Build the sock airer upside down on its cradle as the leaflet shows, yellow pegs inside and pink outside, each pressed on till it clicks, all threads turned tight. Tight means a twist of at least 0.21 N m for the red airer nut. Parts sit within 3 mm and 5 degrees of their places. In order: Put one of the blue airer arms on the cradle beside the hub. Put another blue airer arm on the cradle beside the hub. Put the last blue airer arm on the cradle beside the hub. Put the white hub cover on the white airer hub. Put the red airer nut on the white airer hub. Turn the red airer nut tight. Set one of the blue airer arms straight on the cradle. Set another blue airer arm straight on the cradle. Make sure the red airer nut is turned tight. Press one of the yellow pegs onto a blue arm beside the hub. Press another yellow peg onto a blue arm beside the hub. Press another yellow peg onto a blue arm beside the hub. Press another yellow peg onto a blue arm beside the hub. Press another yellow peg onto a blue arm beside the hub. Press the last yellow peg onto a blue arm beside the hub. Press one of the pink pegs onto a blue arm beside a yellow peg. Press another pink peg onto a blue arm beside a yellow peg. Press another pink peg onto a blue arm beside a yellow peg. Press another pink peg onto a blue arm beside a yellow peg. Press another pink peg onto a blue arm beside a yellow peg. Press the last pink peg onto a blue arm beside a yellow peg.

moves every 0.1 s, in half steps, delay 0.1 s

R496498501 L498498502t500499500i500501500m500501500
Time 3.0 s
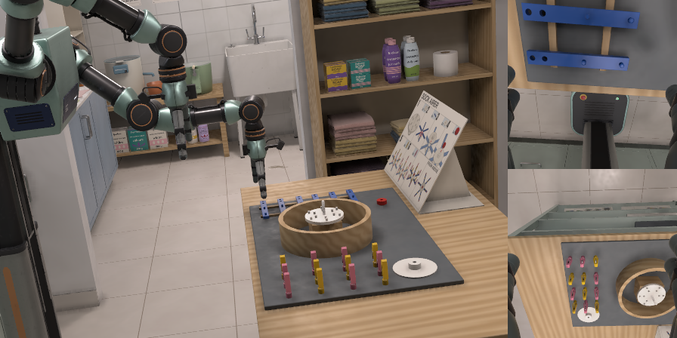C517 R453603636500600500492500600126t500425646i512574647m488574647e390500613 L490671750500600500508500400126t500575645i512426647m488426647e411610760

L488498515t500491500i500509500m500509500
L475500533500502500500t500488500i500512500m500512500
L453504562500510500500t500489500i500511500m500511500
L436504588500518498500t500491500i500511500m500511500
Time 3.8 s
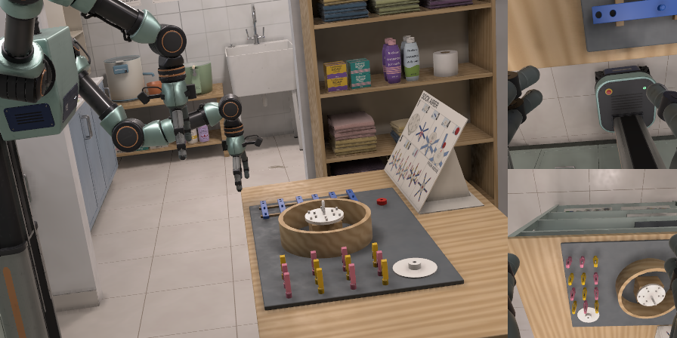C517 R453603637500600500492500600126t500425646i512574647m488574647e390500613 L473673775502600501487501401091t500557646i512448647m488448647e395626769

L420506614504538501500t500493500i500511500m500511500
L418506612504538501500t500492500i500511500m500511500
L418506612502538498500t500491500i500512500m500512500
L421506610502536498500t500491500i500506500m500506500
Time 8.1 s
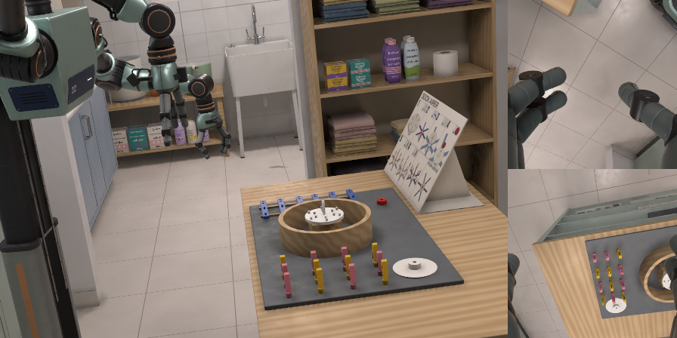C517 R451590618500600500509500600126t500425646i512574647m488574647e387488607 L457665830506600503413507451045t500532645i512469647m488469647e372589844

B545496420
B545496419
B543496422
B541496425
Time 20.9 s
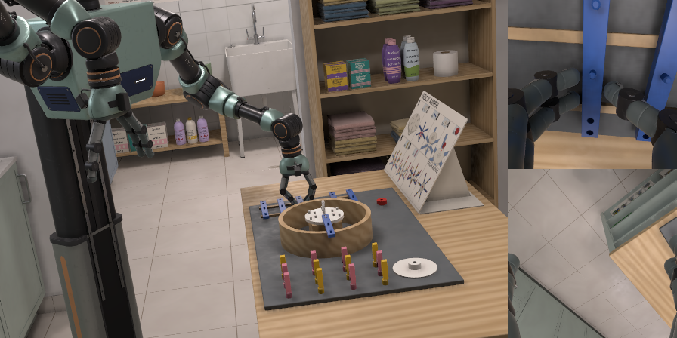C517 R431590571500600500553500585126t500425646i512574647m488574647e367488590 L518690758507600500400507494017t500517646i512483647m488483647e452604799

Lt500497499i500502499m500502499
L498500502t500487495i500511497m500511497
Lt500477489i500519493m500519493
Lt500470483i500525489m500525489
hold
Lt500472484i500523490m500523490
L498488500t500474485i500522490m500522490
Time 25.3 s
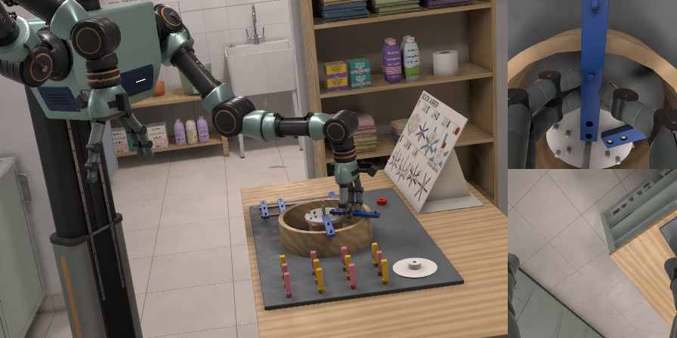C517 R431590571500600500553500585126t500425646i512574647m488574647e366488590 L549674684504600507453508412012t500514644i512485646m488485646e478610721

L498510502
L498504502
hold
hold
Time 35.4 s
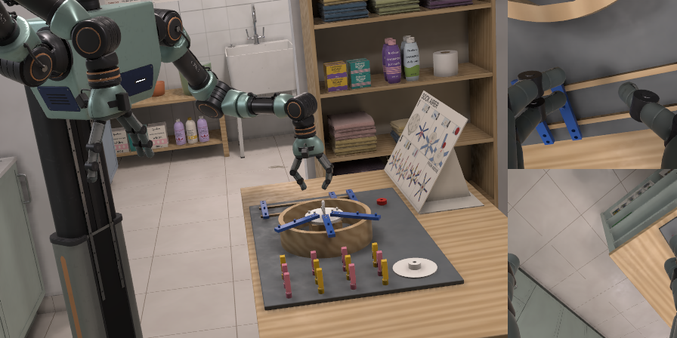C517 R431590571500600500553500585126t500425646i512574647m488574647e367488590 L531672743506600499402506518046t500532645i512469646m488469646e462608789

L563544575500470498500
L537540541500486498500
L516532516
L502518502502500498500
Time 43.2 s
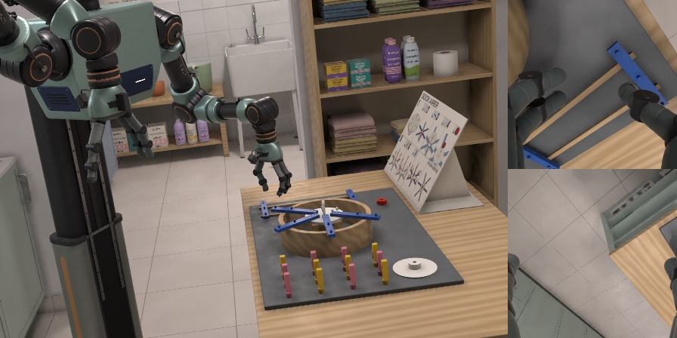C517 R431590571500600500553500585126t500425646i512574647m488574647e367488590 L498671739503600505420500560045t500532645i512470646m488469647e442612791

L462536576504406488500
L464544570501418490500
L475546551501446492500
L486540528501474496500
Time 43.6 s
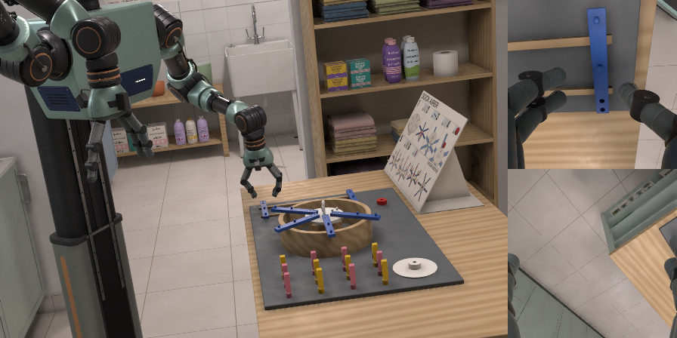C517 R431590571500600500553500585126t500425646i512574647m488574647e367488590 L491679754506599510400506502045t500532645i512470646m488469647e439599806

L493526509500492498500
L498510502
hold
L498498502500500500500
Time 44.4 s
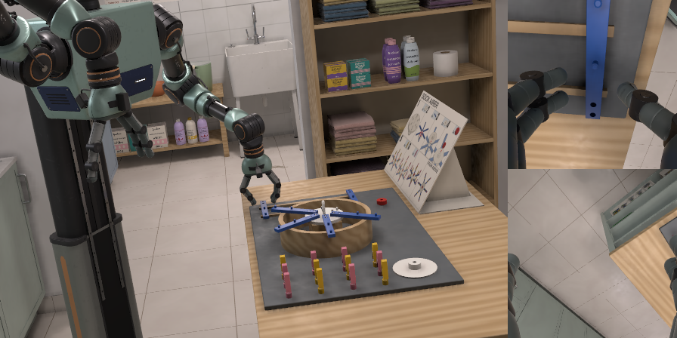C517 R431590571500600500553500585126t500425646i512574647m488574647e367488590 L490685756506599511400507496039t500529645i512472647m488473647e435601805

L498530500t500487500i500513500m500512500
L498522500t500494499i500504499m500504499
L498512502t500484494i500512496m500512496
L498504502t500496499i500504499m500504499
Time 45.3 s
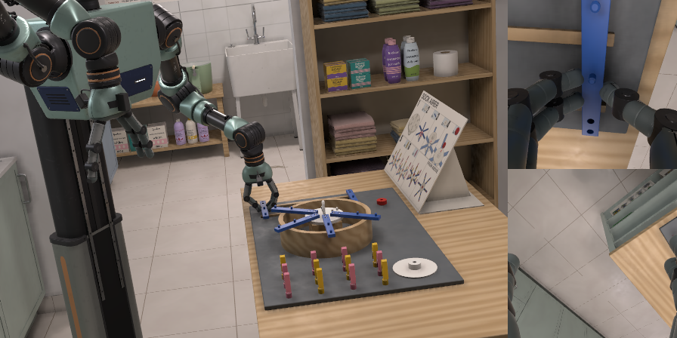C517 R431590571500600500553500585126t500425646i512574647m488574647e367488590 L490690756506599511400507495012t500515645i512486646m488486646e431605800

L500470500500498500500t500476487m500520491
L518448484498482500500t500477488
L545432462496456499500i500520492
L570434441494428499500
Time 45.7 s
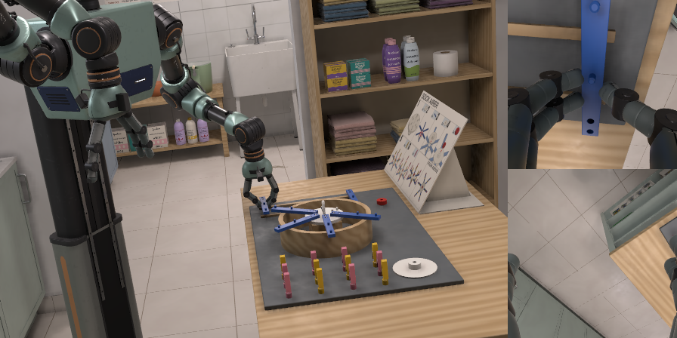C517 R431590571500600500553500585126t500425646i512574647m488574647e367488590 L491685755506599511401507491012t500514644i512485646m488486646e435603803

L584444429492408501500
L589458425494400501500
L591464421496398501500
L591468421498396502500
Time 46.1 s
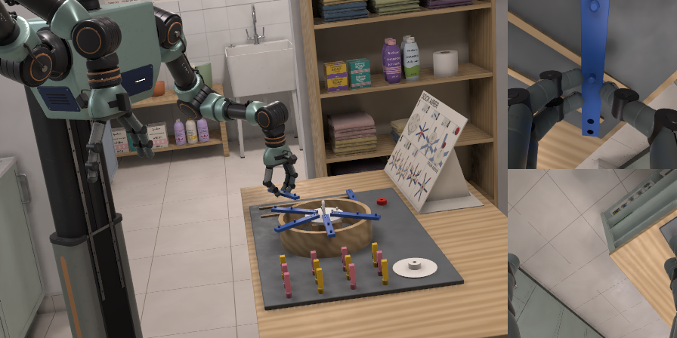C517 R431590571500600500553500585126t500425646i512574647m488574647e367488590 L507674742500600508423505437012t500514644i512485646m488486646e448612790

L591472421500396502500t500478489i500519492m500519492
L591476421502398502500
L591480419503398504500
L593484422505402505500
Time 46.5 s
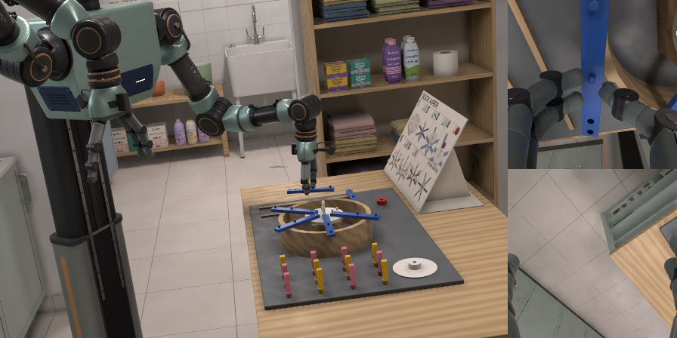C517 R431590571500600500553500585126t500425646i512574647m488574647e367488590 L526669725493600505485504401012t500514644i512485646m488486646e463619765

L591488423505408505500
L580498432506428503500
L557512451504460501500
L534520470502482498500
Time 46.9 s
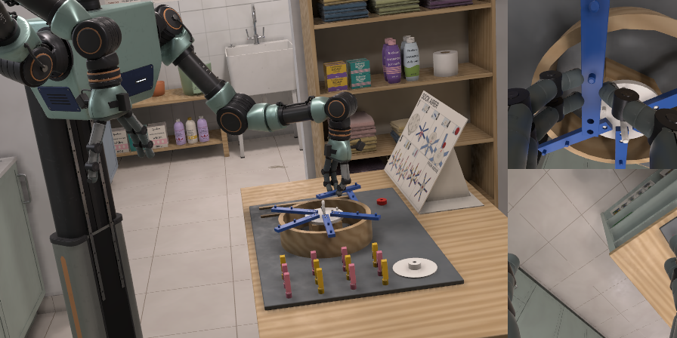C517 R431590571500600500553500585126t500425646i512574647m488574647e367488590 L544667709486599502546508411012t500514644i512485646m488486646e480613742

L513518490
L500512500
L497504504
hold
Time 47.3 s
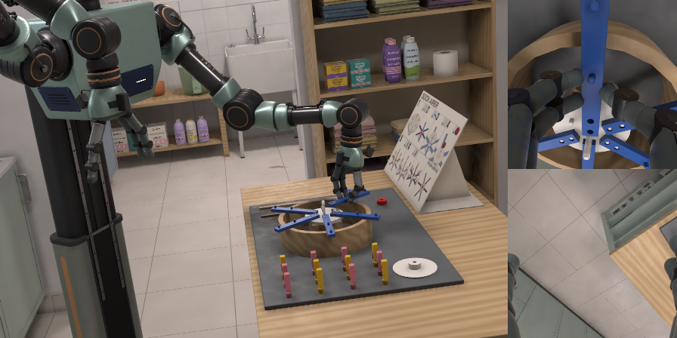C517 R431590571500600500553500585126t500425646i512574647m488574647e366488590 L549671705486599502553509416012t500514644i512485646m488486646e484609736

hold
hold
L500502502
L498504502500502498500
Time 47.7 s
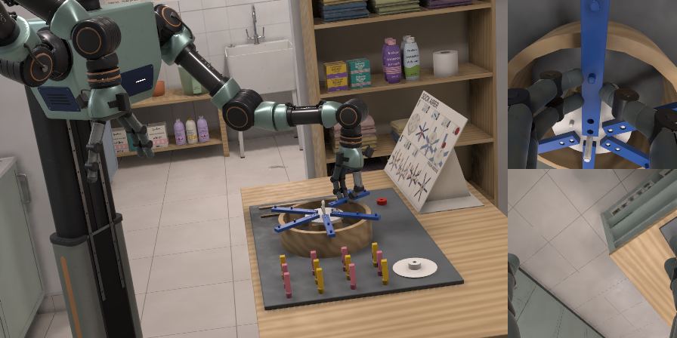C517 R431590571500600500553500585126t500425646i512574647m488574647e367488590 L549671705486599502553509415012t500514644i512485646m488486646e484609736

L498504502
L498506502t500479490
L498510502
L498512502
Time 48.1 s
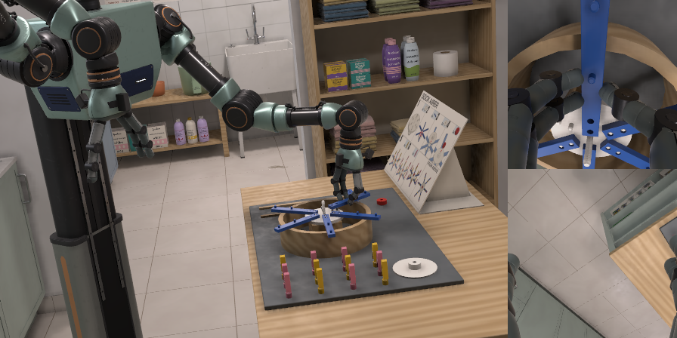C517 R431590571500600500553500585126t500425646i512574647m488574647e367488590 L549672705487599502552509415012t500514644i512485646m488486646e484609736

L500510502
L498510502
hold
L498502502
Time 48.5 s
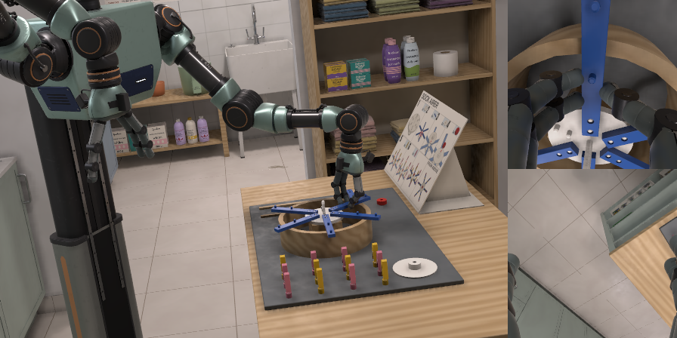C517 R431590571500600500553500585126t500425646i512574647m488574647e367488590 L549675705487599502552509415012t500514645i512485646m488486646e484609736

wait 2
Lt500484493i500514494m500514494
L498500502t500495498i500505498m500505498
Lt500501500i500499500m500499500
Lt500502500i500498500m500498500
L498500502t500503500i500497500m500497500
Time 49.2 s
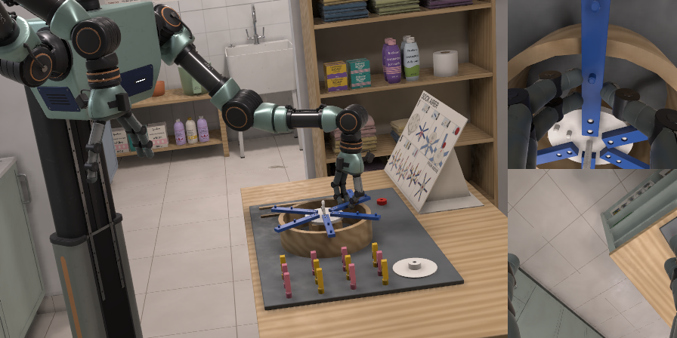C517 R431590571500600500553500585126t500425646i512574647m488574647e367488590 L549675705487599502552509415015t500516645i512484647m488484646e484609736

L498494502t500504500i500496500m500496500
L497472506500502500500t500514500i500488500m500488500
L500450514498510498500t500514500i500487500m500487500
L505450541496538497500
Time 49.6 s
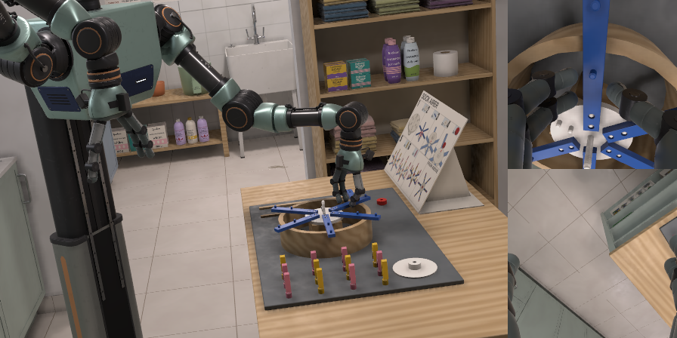C517 R431590571500600500553500585126t500425646i512574647m488574647e367488590 L549671705487599502551509414030t500524645i512477647m488477647e484610736

L509462570496568497500t500505500
L512482590497590496500
L512500594495598495500
L513512599496606497500
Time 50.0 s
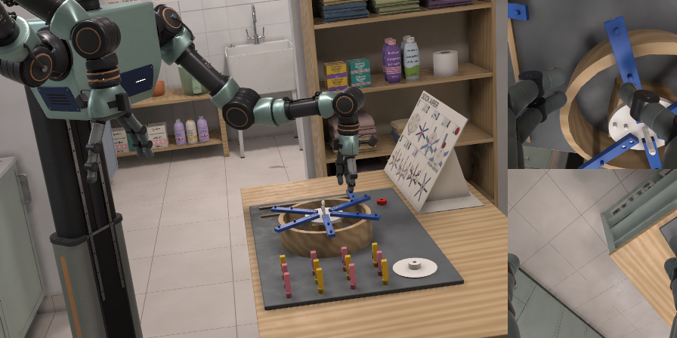C517 R431590571500600500553500585126t500425646i512574647m488574647e366488590 L551666719492600505504505400045t500532645i512469647m488469646e483611746

L513518597498608498500
L514522595501608496500
L512524594503608496500
L512528592504606499500
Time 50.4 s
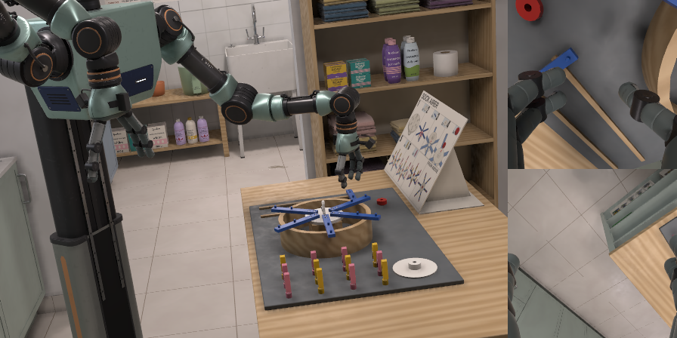C517 R431590571500600500553500585126t500425646i512574647m488574647e367488590 L555670738499600507436505424046t500532645i512469647m488469646e481610761

L512534590506606499500
L511542582506592501500
L509548568506572501500
L504544543504542501500
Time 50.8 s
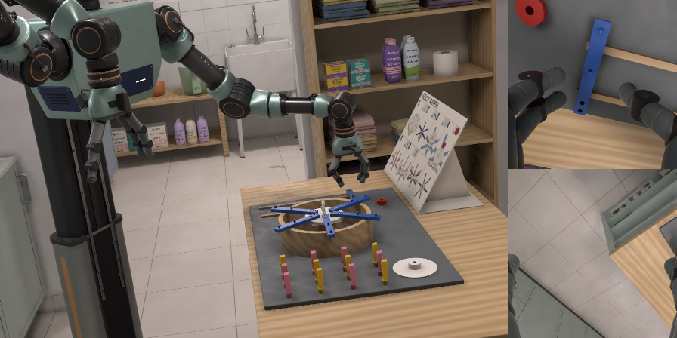C517 R431590571500600500553500585126t500425646i512574647m488574647e367488590 L558678756505599510402506482046t500532645i512469647m488469646e479608771

L499536520502518498500
L497518504
hold
L498498500500500500500
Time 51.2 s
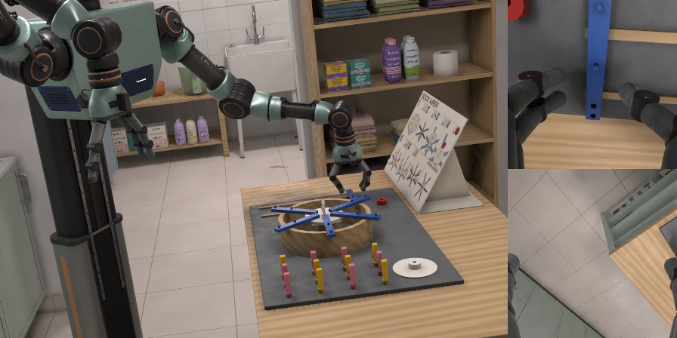C517 R431590571500600500553500585126t500425646i512574647m488574647e367488590 L559684760506599510400507495046t500532645i512469647m488469646e479608772

L498498502
hold
hold
hold
L496510501t500493500i500508500m500508500
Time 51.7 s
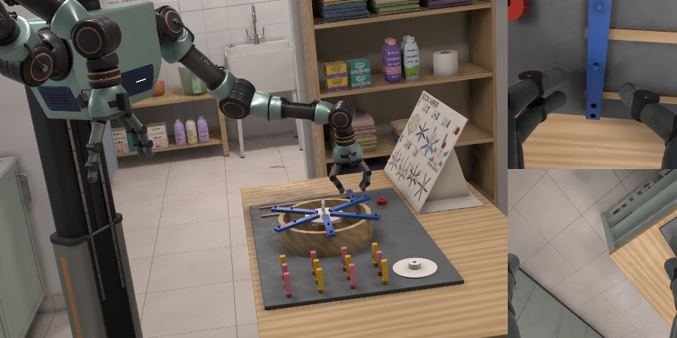C517 R431590571500600500553500585126t500425646i512574647m488574647e367488590 L559684760506599510400507495046t500532645i512469647m488469646e479608771

L493524505t500489500i500512500m500512500
L494530503t500489500i500512500m500512500
L498526502t500489500i500512500m500512500
L498518500t500495500i500504500m500504500
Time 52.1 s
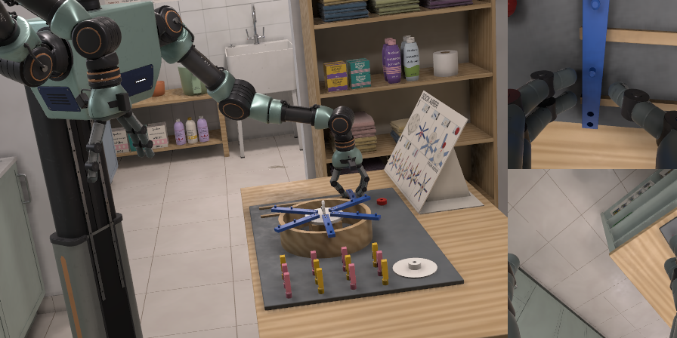C517 R431590571500600500553500585126t500425646i512574647m488574647e367488590 L558689760506599510400507495025t500522645i512480647m488480647e479609770

L498508500t500492498i500507498m500506498
Lt500498500i500503500m500503500
L498498502t500501500i500502500m500502500
Lt500488496i500510497m500509497
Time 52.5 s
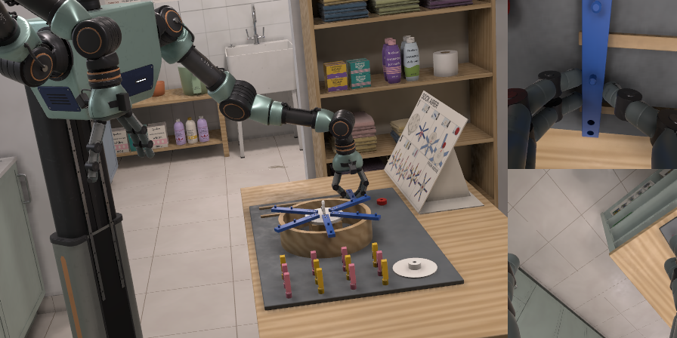C517 R431590571500600500553500585126t500425646i512574647m488574647e367488590 L558691760506599510400507495015t500517645i512484647m488484646e479609768

Lt500476488i500519492m500518492
Lt500470483i500523489m500523489
Lt500473484i500522489m500522489
L498486500500504500500t500474486m500522490
L498468500500508500500
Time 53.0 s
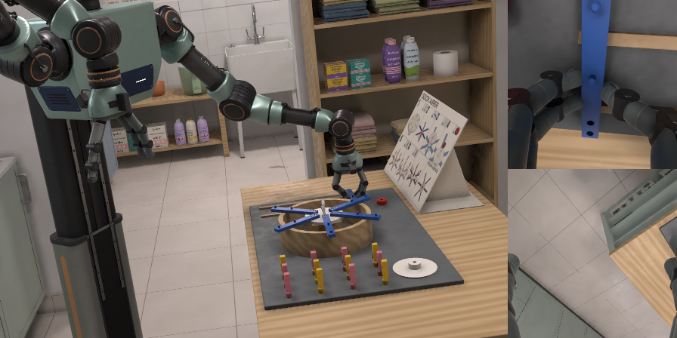C517 R431590571500600500553500585126t500425646i512574647m488574647e367488590 L558691761506599510400507495011t500514644i512486646m488486646e479609769

L495448493499528504500i500523489
L486438482499560508500t500474486
L480440471498588512500
L476450465498600512500
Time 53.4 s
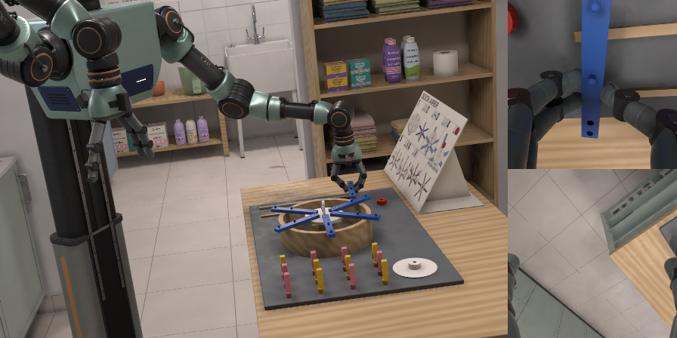C517 R431590571500600500553500585126t500425646i512574647m488574647e367488590 L557682759506599509401504516011t500514644i512486646m488486646e478608773

L473460458496604512500
L472468454496606512500
L468476451494606511500
L466480449495608509500
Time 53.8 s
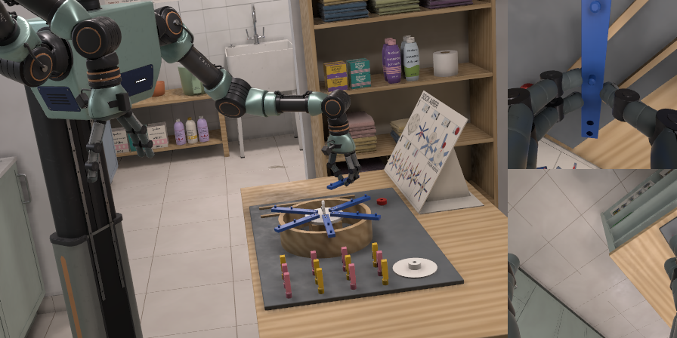C517 R431590571500600500553500585126t500425646i512574647m488574647e367488590 L552674750503600504437498577011t500514644i512486646m488486646e476608776

L468482449493606507500
L468484449491606505500
L466486449490606503500
L466490449490608503500
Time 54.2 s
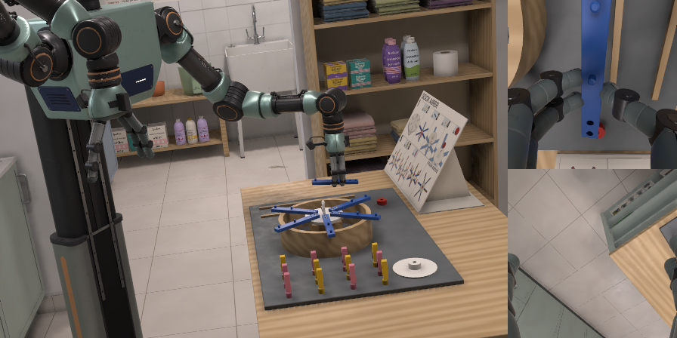C517 R431590571500600500553500585126t500425646i512574647m488574647e367488590 L546670740499600499508501600011t500514644i512486646m488486646e474610774

L467492447490608501500
L469490447488608500500
L467492447488606498500
L469494447486602496500
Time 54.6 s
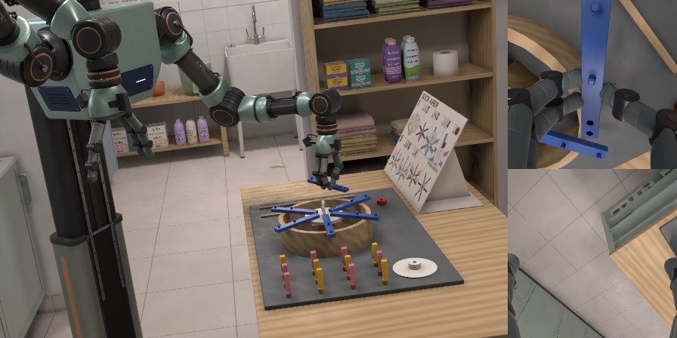C517 R431590571500600500553500585126t500425646i512574647m488574647e367488590 L539669729495600494574508566011t500514644i512486646m488486646e472614770

L466498449488588496500
L465502447490566499500
L471508458494540499500
L485512478
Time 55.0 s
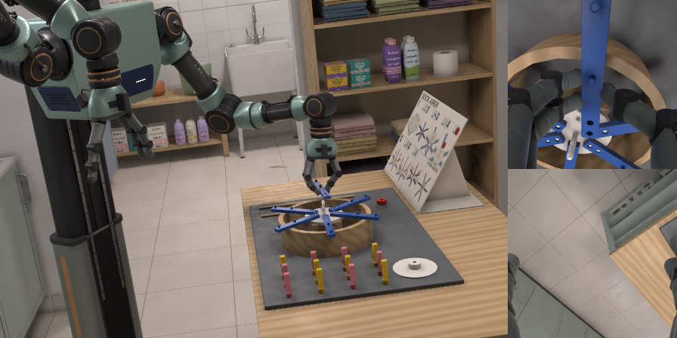C517 R431590571500600500553500585126t500425646i512574647m488574647e367488590 L532668718492599490599509511011t500514644i512486646m488486646e468617764

L495512495
L498508502500500500500
hold
hold
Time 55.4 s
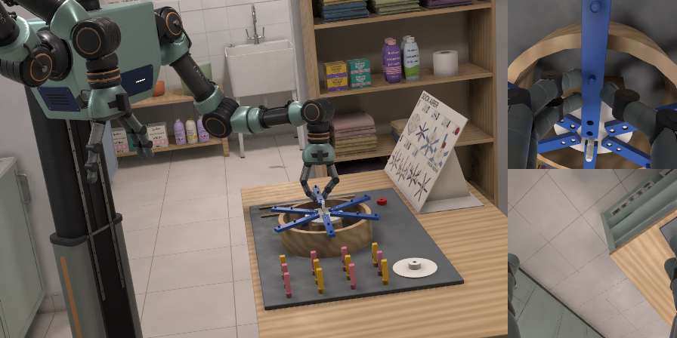C517 R431590571500600500553500585126t500425646i512574647m488574647e367488590 L531671715491599490600509504011t500514644i512486646m488486646e467619761

Lt500475487m500523489
hold
hold
L500502500
L502506498
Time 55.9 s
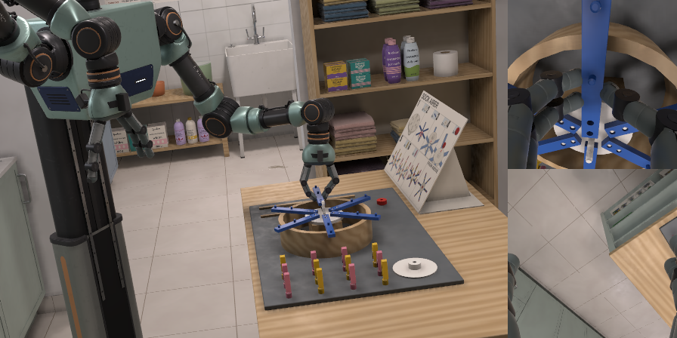C517 R431590571500600500553500585126t500425646i512574647m488574647e367488590 L531671715491599490600509504011t500515644i512486646m488486646e467619761

L502508498
L500508500
L498510502
L498512502
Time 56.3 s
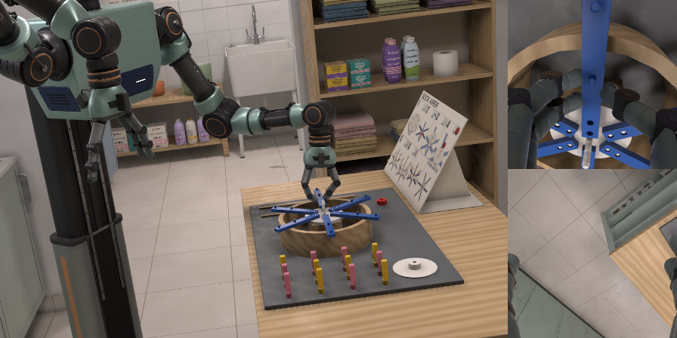C517 R431590571500600500553500585126t500425646i512574647m488574647e367488590 L531673714491599490600509504011t500515644i512486646m488486646e467619760

L498512502
L498510502
L498506502
hold
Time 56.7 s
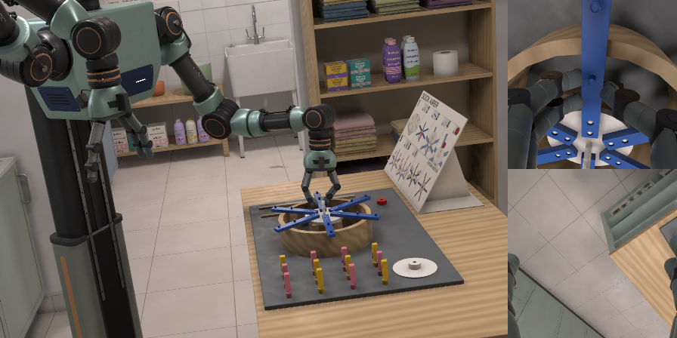C517 R431590571500600500553500585126t500425646i512574647m488574647e367488590 L531675714491599490600509504011t500515644i512486646m488486646e466619759

hold
L500500500t500487495i500512496m500512496
Lt500499500i500501500m500501500
L500498502t500501500i500499500m500499500
Lt500503500i500497500m500497500
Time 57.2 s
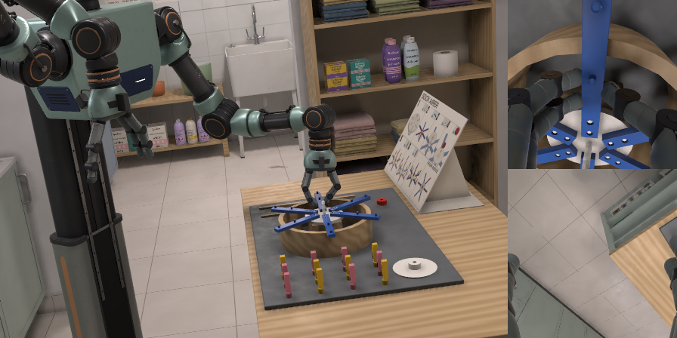C517 R431590571500600500553500585126t500425646i512574647m488574647e367488590 L531675714491599490600509503014t500516645i512485647m488485646e467619759

Lt500503499i500497499m500497499
L498494502t500509500i500491500m500491500
L496474501t500517501i500483500m500483500
L492452499501500496500t500516501i500483500m500483500
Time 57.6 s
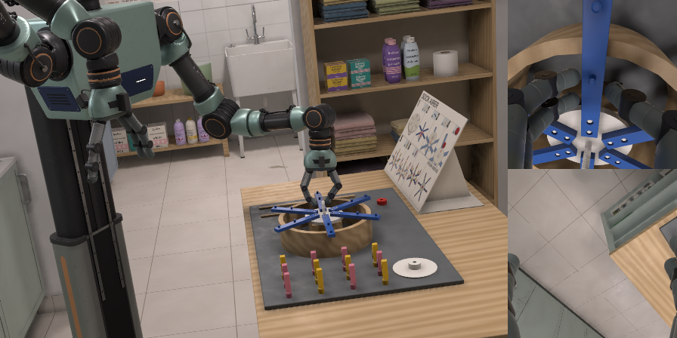C517 R431590571500600500553500585126t500425646i512574647m488574647e367488590 L531675714491599490600509504021t500520644i512481646m488481646e466619759

L477430493498500482500i500488500m500488500
L453418486498498469500t500505500
L430430479497496465500
L419448471495496465500
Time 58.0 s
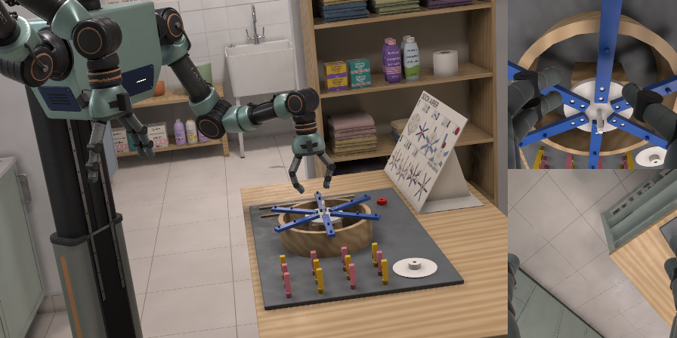C517 R431590571500600500553500585126t500425646i512574647m488574647e367488590 L526661712506599489600494504053t500535645i512465647m488465646e461620765

L431470475497498475500t500501500
L452482481498498488500
L477492491
hold
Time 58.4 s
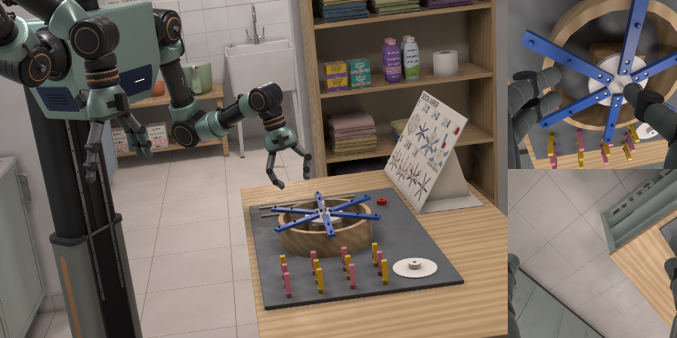C517 R430590571500600500553500585126t500425646i512574647m488574647e367488590 L513655707521597486598479507054t500536645i512465647m488465646e444625763

hold
hold
hold
hold
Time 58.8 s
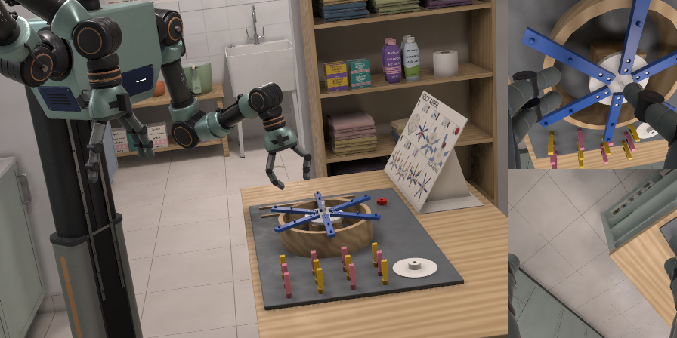C517 R431590571500600500553500585126t500425646i512574647m488574647e367488590 L513655707521597486598480507054t500536645i512465647m488465646e443625763

L496498501
L496500501
hold
hold
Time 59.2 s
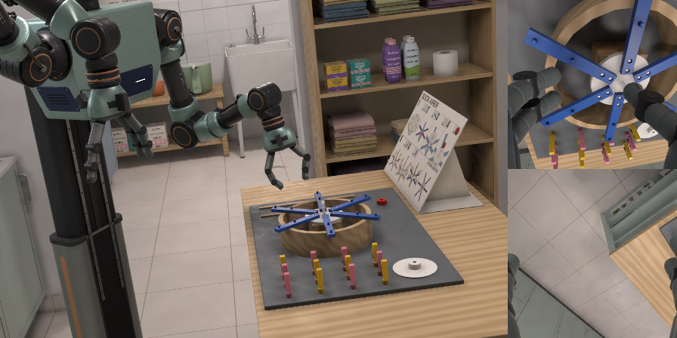C517 R431590571500600500553500585126t500425646i512574647m488574647e367488590 L513655707521597486598480507054t500536645i512465647m488465646e443625763

hold
L497498504
B500500501
B500499506
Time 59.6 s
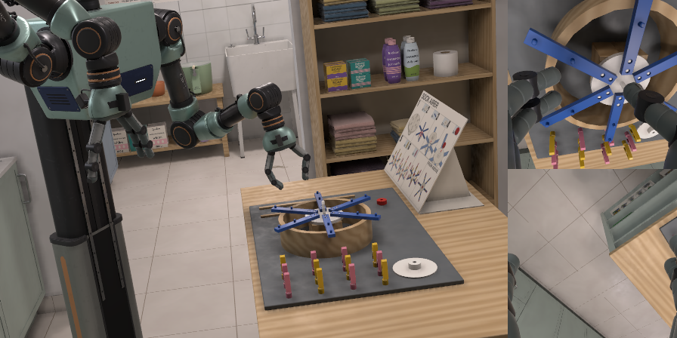C517 R431590571500600500553500585126t500425646i512574647m488574647e367488590 L513655708521597486598480507054t500536645i512465647m488465646e442625763

B500497513
B501496522
B501495530
L500498500 B501493537
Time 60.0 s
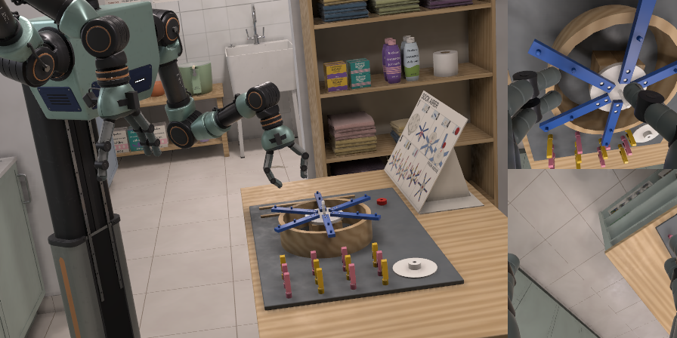C517 R436590572500600500549500587126t500425646i512574647m488574647e370488589 L512655712521597487597480511054t500536645i512465647m488465646e440625764

B501491544
B502490551
B502490557
B502489564
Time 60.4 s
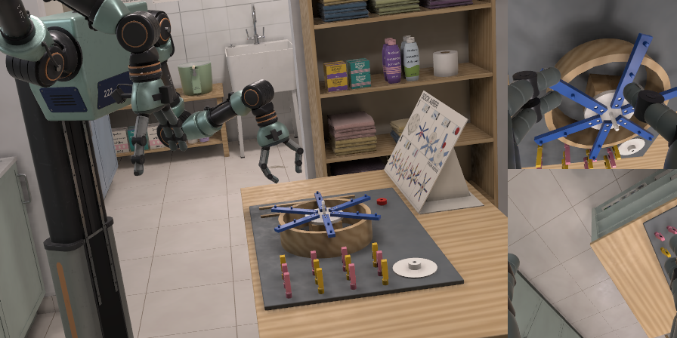C517 R451590576500600500538500593126t500425646i512574647m488574647e383488584 L509655725523597490595480523054t500536645i512465647m488465646e432625767

B502488569
B503486573
B503486576
B503485582
